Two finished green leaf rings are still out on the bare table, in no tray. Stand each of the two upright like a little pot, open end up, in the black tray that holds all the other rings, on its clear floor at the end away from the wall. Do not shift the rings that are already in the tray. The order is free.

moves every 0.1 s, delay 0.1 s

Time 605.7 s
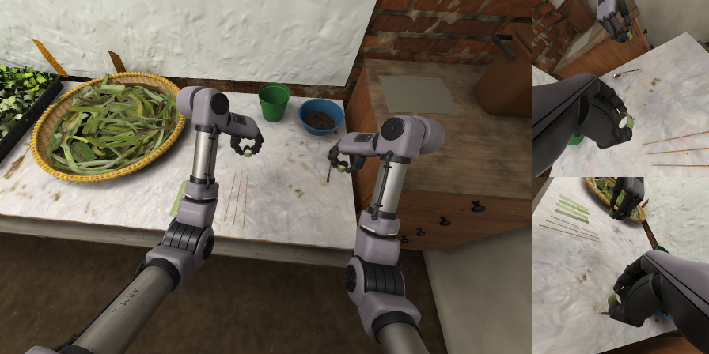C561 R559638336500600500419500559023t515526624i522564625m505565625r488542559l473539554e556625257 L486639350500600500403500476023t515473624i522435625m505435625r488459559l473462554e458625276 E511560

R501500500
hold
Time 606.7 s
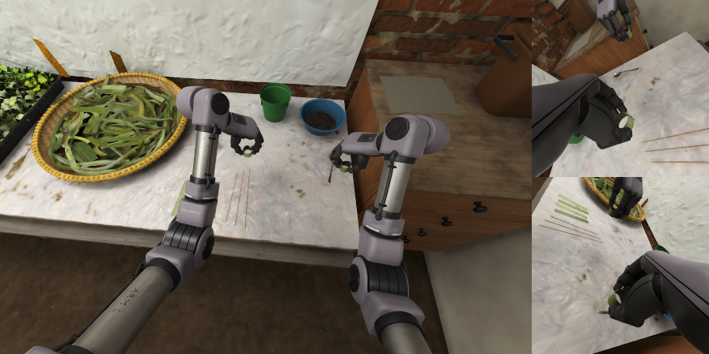C561 R560638336500600500419500559023t515526624i522564625m505565625r488542559l473539554e558625257 L486639350500600500403500476023t515473624i522435625m505435625r488459559l473462554e458625276 E511560

B497524501
B497528501
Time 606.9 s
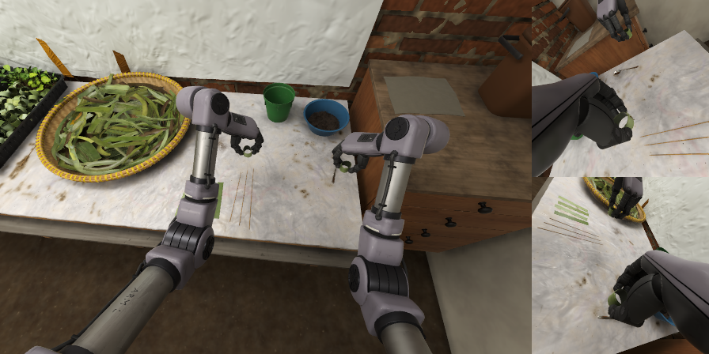C561 R560638336500600500419500559023t515526624i522564625m505565625r488542559l473539554e558625257 L486639350500600500403500476023t515473624i522435625m505435625r488459559l473462554e458625276 E511560

B496532501
Lt499494499l500499499 B496536502
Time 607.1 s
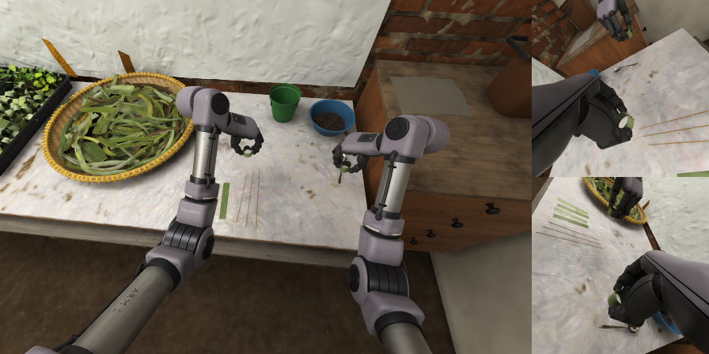C561 R560638336500600500419500559023t515526624i522564625m505565625r488542559l473539554e558625257 L486639350500600500403500476023t515473624i522435625m505435625r488459559l473462554e458625276 E511560

B496541502
B496544502
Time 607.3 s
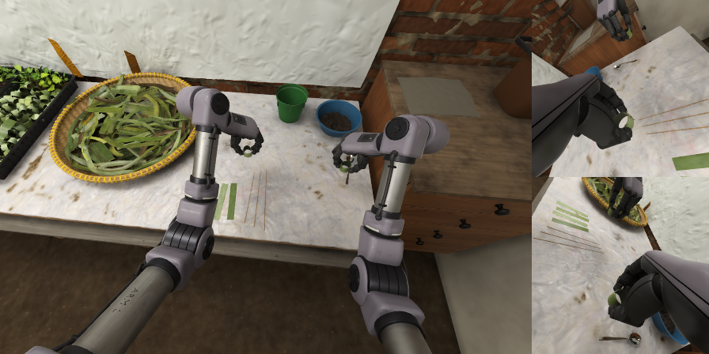C561 R560638336500600500419500559023t515526624i522564625m505565625r488542559l473539554e558625257 L486639350500600500403500476023t515473624i522435625m505435625r488459559l473461554e458625276 E511560

B495547502
B494551503
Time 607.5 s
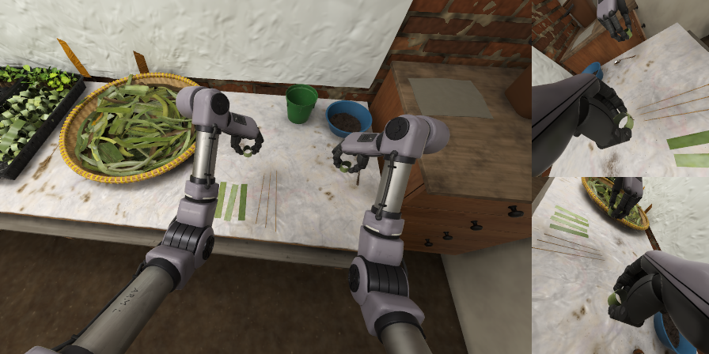C561 R560638336500600500419500559023t515526624i522564625m505565625r488542559l473539554e558625257 L486639350500600500403500476023t514473624i522435625m505435625r488459559l472461553e458625276 E511560

Lt501495499i500502500m500502499 B494553503
Lt501496499l500500501 B494557503
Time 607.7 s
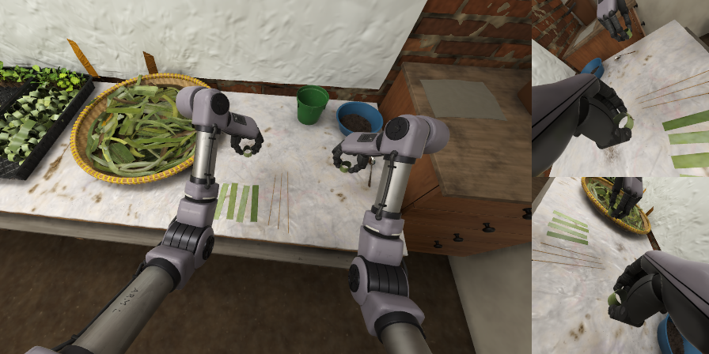C561 R560638336500600500419500559023t515526624i522564625m505565625r488542559l473539554e558625257 L486639350500600500403500476023t514473624i522435625m505435625r488459559l472461553e458625276 E511560

B493560503
Lr500500501 B493563503
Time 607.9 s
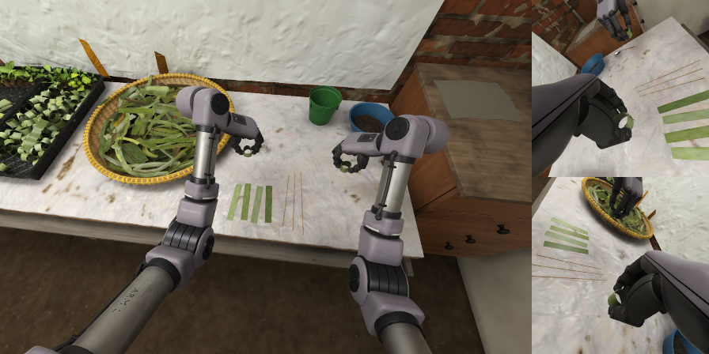C561 R560638336500600500419500559023t515526624i522564625m505565625r488542559l473539554e558625257 L486639350500600500403500476023t514473624i522435625m505434625r488459559l472461553e458625276 E511560

Lm500502500l500501501 B493565503
B493569503
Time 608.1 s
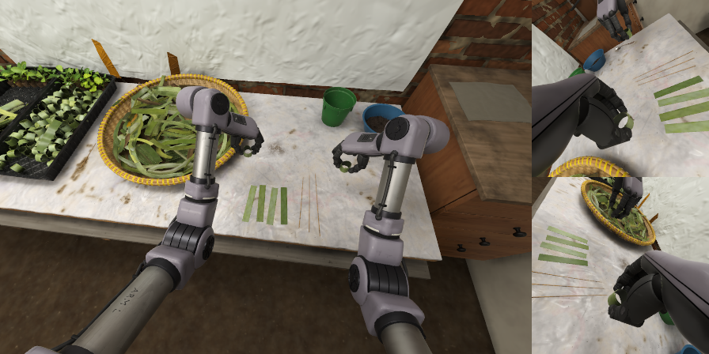C561 R560638336500600500419500559023t515526624i522564625m505565625r488542559l473539554e558625257 L486639350500600500403500476023t514473624i522435625m505434625r488459559l472461554e458625276 E511560

B492570503
Lt501496499 B492572503
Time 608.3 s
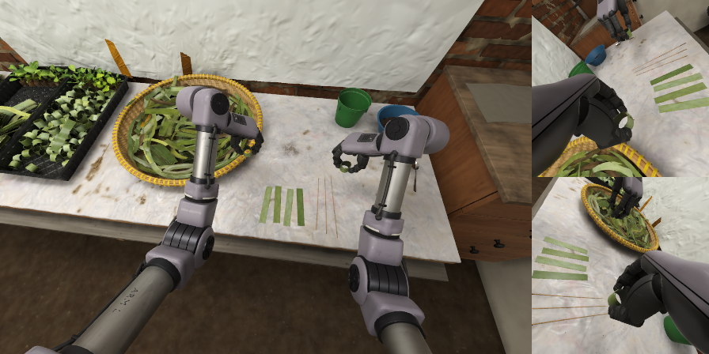C561 R560638336500600500419500559023t515526624i522564625m505565625r488542559l473539554e558625257 L486639350500600500403500476023t514473624i522435625m505434625r488459560l473461555e458625276 E511560

B492574504
Lt501497499 B492575504
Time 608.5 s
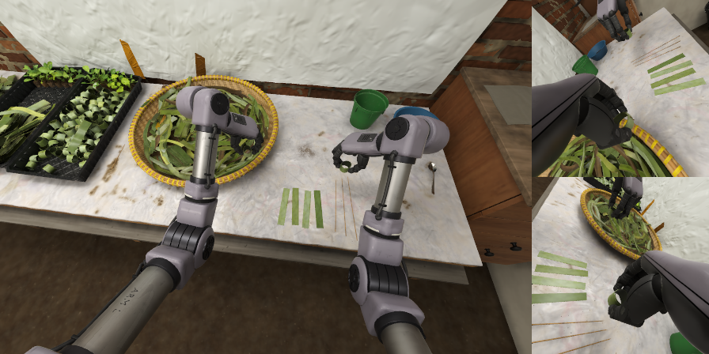C561 R560638336500600500419500559023t515526624i522564625m505565625r488542559l473539554e558625257 L486639350500600500403500476023t514473624i522435625m505434625r488459560l473462555e458625276 E511560

Lt501496499m500502499r500500501 B491575504
Lt501495499 B491578503
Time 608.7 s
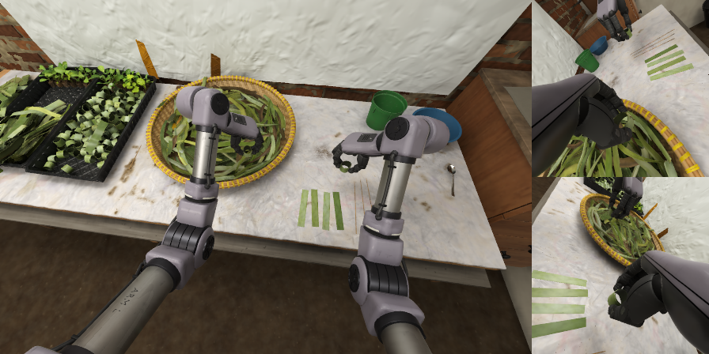C561 R560638336500600500419500559023t515526624i522564625m505565625r488542559l473539554e558625257 L486639350500600500403500476023t515473624i522435625m505434625r488459560l473462555e458625276 E511560

Lm500503499r500500499 B492576503
Lt500494499i500503499l500499499 B492577504
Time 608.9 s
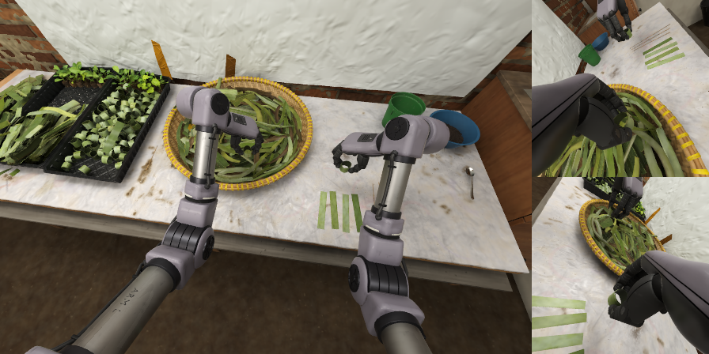C561 R560638336500600500419500559023t515526624i522564625m505565625r488542559l473539554e558625257 L486639350500600500403500476023t515473624i522435625m505435625r488459561l473462555e458625276 E511560

B491579504
B491579504
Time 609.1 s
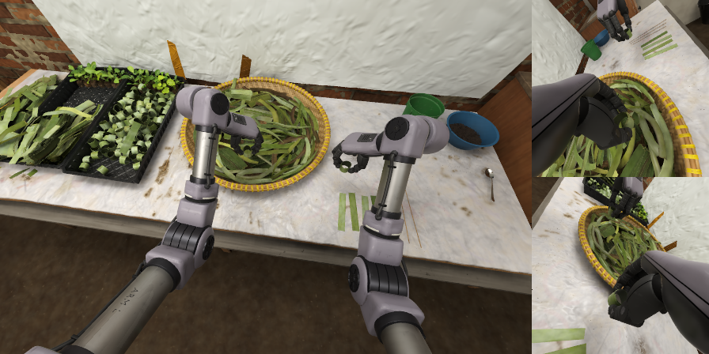C561 R560638336500600500419500559023t515526624i522564625m505565625r488542559l473539554e558625257 L486639350500600500403500476023t515473624i522435625m505435625r488459560l473461555e458625276 E511560

B491579504
B491578504
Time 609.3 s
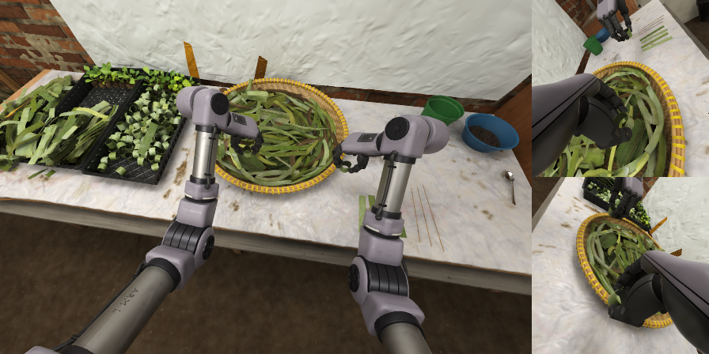C561 R560638336500600500419500559023t515526624i522564625m505565625r488542559l473539554e558625257 L486639350500600500403500476023t515473624i522435625m505435625r488459559l473461554e458625276 E511560

B492576503
B492575503
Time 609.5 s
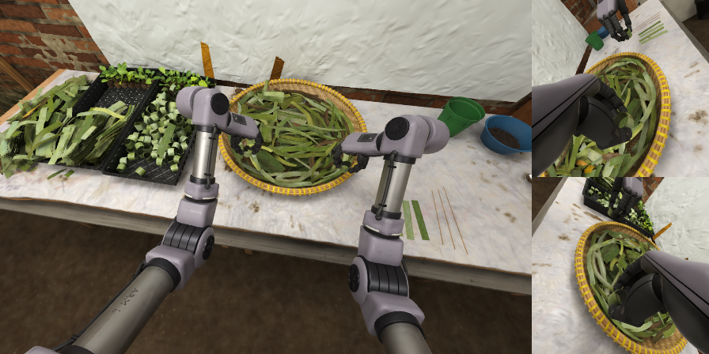C561 R560638336500600500419500559023t515526624i522564625m505565625r488542559l473539554e558625257 L486639350500600500403500476023t515473624i522435625m505435625r488459559l472461554e458625276 E511560

B492574504
B492572504
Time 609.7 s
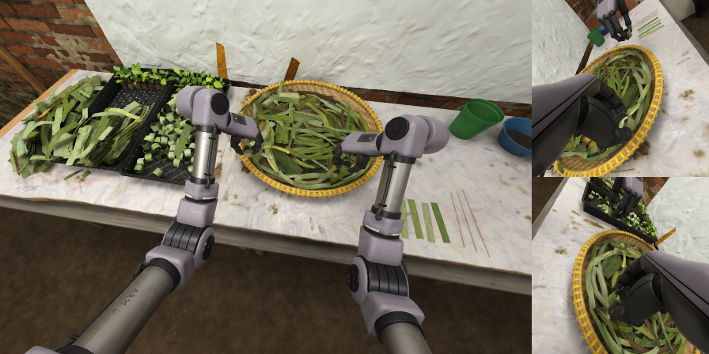C561 R560638336500600500419500559023t515526624i522564625m505565625r488542559l473539554e558625257 L486639350500600500403500476023t515473624i522435625m505435625r488459559l472461554e458625276 E511560

B492571503
B492569503
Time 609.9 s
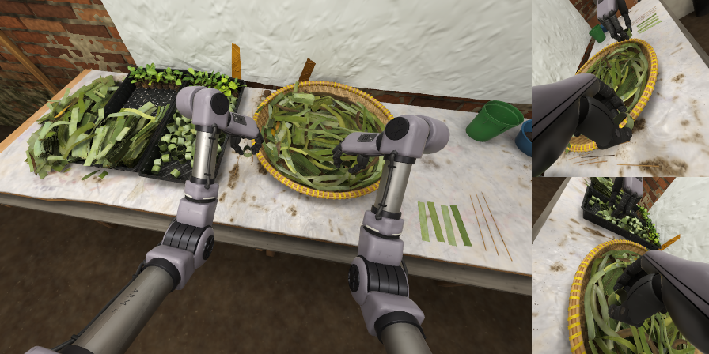C561 R560638336500600500419500559023t515526624i522564625m505565625r488542559l473539554e558625257 L486639350500600500403500476023t515473624i522435625m505435625r488459559l472461554e458625276 E511560

B492567503
B493564503
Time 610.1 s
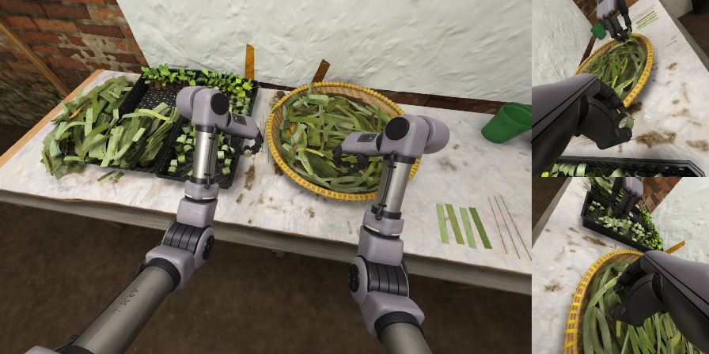C561 R560638336500600500419500559023t515526624i522564625m505565625r488542559l473539554e558625257 L486639350500600500403500476023t515473624i522435625m505435625r488459559l472461554e458625276 E511560

B494561503
B494557503
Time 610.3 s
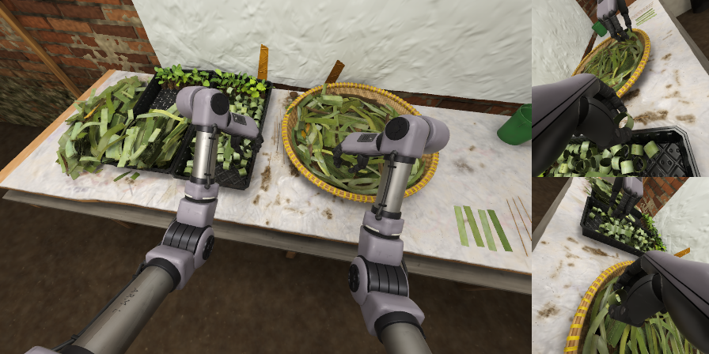C561 R560638336500600500419500559023t515526624i522564625m505565625r488542559l473539554e558625257 L486639350500600500403500476023t515473624i522435625m505435625r488459559l472461554e458625276 E511560

B494554503
B494551502
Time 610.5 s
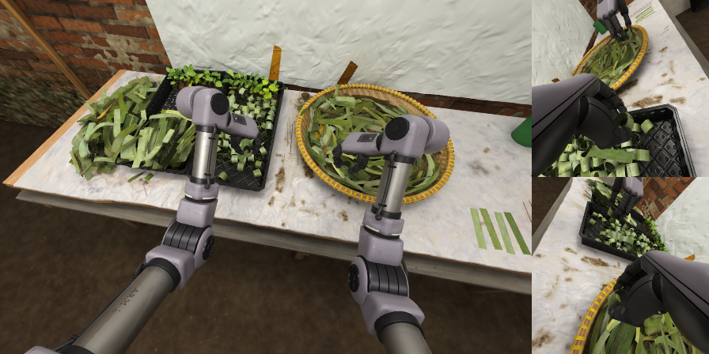C561 R560638336500600500419500559023t515526624i522564625m505565625r488542559l473539554e558625257 L486639350500600500403500476023t515473624i522435625m505435625r488459559l472461554e458625276 E511560

B494549502
B495545502
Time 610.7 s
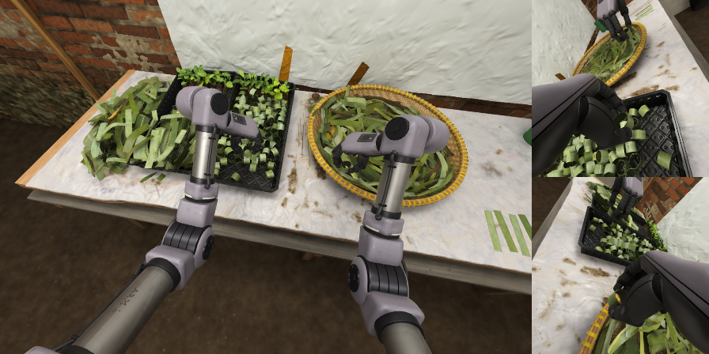C561 R560638336500600500419500559023t515526624i522564625m505565625r488542559l473539554e558625257 L486639350500600500403500476023t515473624i522435625m505435625r488459559l472461554e458625276 E511560

B496541502
Rt499505499i500498500m500498499r500500499 B496538502
